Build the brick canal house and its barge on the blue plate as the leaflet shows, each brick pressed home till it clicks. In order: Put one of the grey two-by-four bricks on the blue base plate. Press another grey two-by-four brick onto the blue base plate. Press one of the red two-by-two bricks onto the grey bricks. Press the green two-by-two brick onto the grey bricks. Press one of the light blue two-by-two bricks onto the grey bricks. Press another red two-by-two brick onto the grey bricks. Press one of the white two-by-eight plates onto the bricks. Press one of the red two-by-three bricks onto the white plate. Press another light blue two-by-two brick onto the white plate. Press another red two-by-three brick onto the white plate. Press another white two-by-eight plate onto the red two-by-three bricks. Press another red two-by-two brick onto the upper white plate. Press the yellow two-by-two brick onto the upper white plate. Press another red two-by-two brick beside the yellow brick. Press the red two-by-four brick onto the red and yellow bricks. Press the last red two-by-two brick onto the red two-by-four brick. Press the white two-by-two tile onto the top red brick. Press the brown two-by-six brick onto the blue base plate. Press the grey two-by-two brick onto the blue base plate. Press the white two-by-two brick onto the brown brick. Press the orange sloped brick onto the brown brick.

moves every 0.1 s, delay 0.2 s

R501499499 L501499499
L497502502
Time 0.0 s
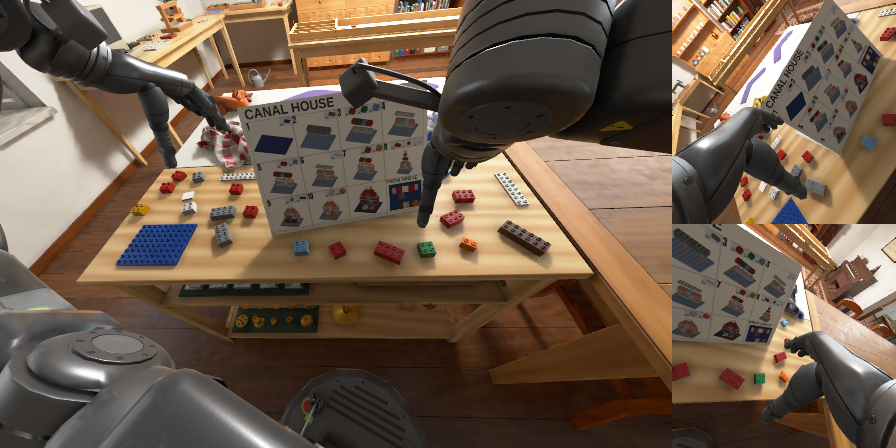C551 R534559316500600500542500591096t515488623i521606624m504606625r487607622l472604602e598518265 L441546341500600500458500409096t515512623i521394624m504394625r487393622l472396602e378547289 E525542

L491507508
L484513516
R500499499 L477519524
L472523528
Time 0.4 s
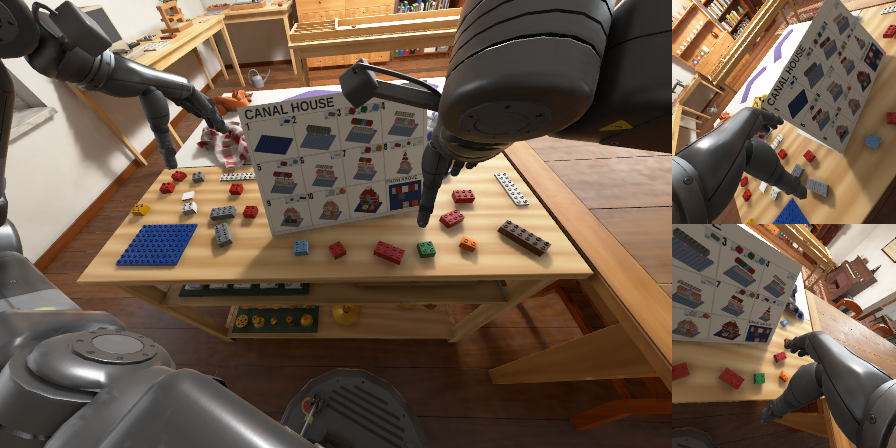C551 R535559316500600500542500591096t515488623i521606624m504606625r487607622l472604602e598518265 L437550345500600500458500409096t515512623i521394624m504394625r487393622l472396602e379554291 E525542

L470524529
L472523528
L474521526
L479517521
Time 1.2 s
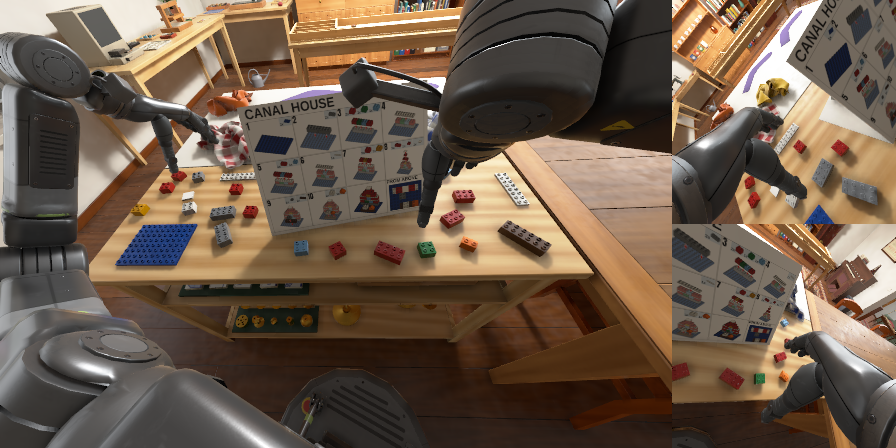C551 R535559316500600500542500591096t515488623i521606624m504606625r487607622l472604602e599518264 L418567365500600499458500409096t515512623i521394624m504394625r487393622l472396602e383570292 E525542

hold
hold
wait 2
L502497498
L502496498
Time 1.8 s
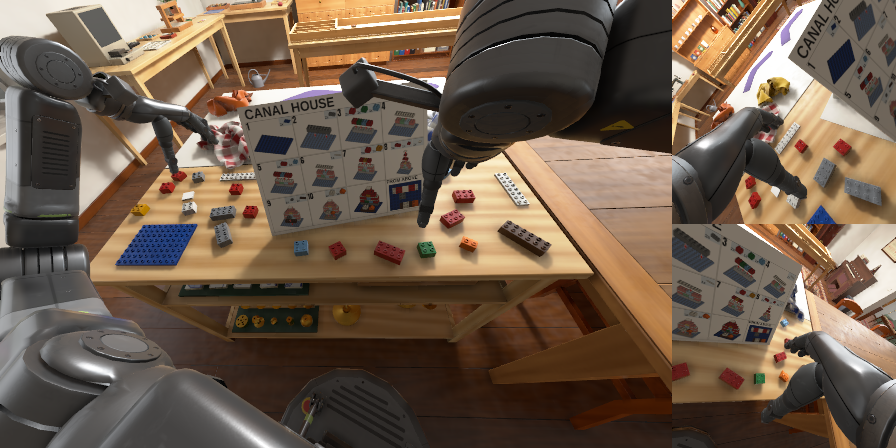C551 R535559316500600500542500591096t515488623i521606624m504606625r487607622l472604602e598518264 L417567365500600500458500409096t515512623i521394624m504394625r487393622l472396602e383571292 E525542

L501497498
hold
hold
R500498498 L500498498
R500493498e498495499 L500493498501500500500e499495498
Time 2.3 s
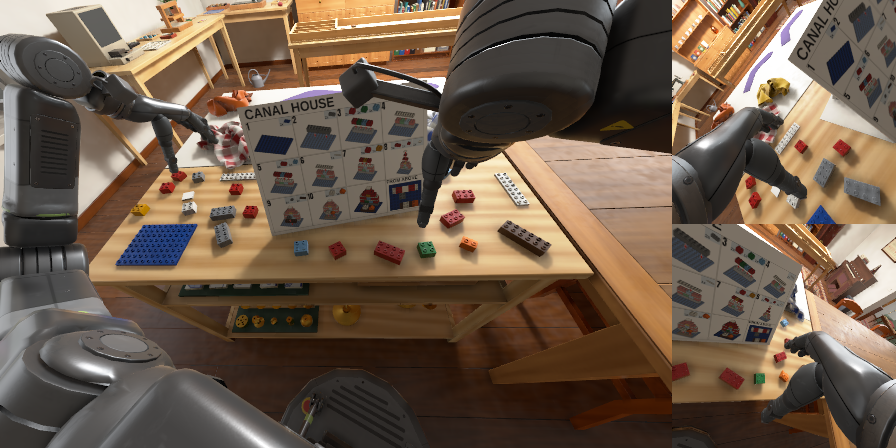C551 R535559316500600500542500591096t515488623i521606624m504606625r487607622l472604602e598518265 L418566365500600500458500409096t515512623i521394624m504394625r487393622l472396602e383570292 E525542

R500485497501500500500e497488497 L500485498e499487497
R500477497e496480494 L500476497e499478496
R500473497e496476493 L500472497e498472496
R501470498e495474492 L501469498e496467496
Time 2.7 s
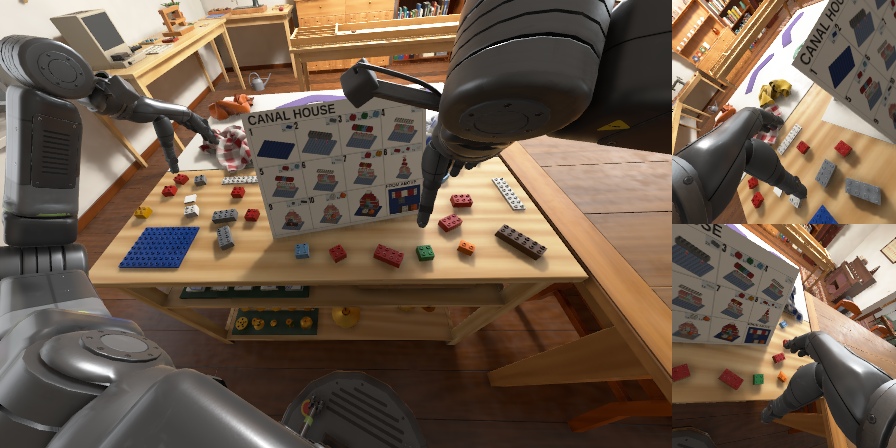C550 R536559319500600501542499591096t515488623i521606624m504606625r487607622l472604602e599520266 L419566368500600501458501409096t515512623i521394624m504394625r487393622l472396602e384572295 E525542

R501476499500500500500e496478494 L501475499e497472496
R501479500e496479495 L501478500e498476496
R501481500e496479495 L501480500e499478496
R501480499e497479495 L501478500e498476496
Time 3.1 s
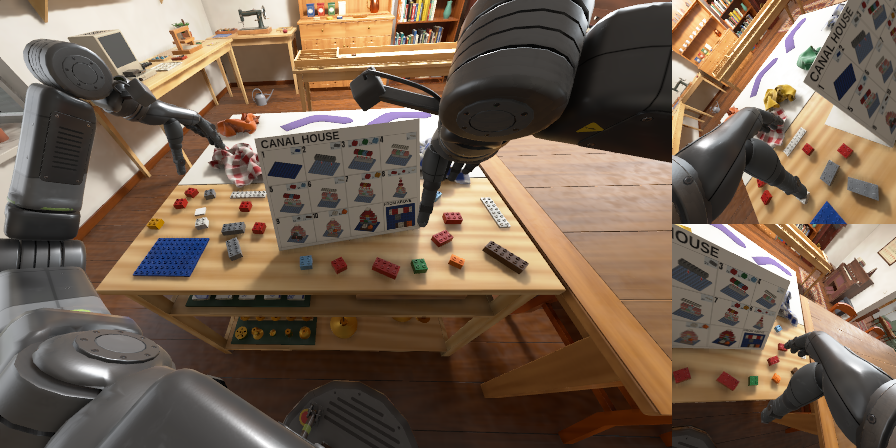C547 R539559324500600501542499591096t515488623i521606624m504606625r487607622l472604602e601521268 L422566373500600501458501409096t515512623i521394624m504394625r487393622l472396602e385569299 E525542

R501480499e497480496 L501479499e499477496
R501480499e497480496 L501479499e499477496
R501483500e497481497 L501483500e500480496
R501490500e498487499 L501490500e500486497
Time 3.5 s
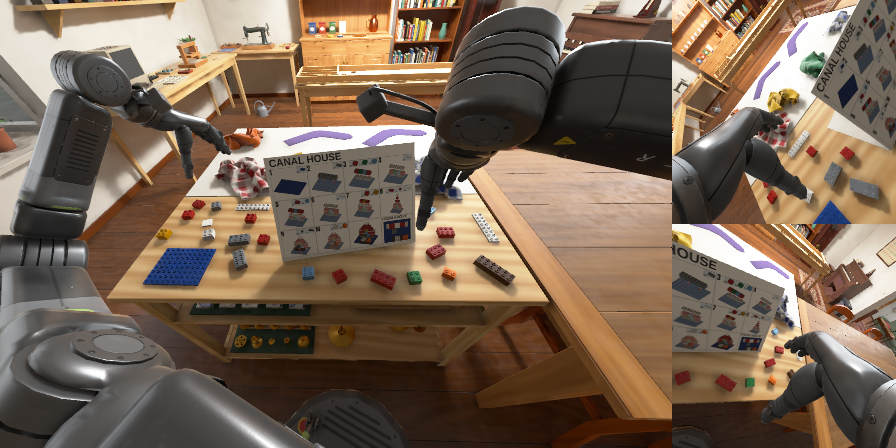C545 R541561328500600501542499591096t515488623i521606624m504606625r487607622l472604602e602522270 L424568378500600500458500409096t515512623i521394624m504394625r487393622l472396602e387570302 E525542

R501498500499500500500e499495500 L501497500e500495499
hold
hold
L501497499500500500500
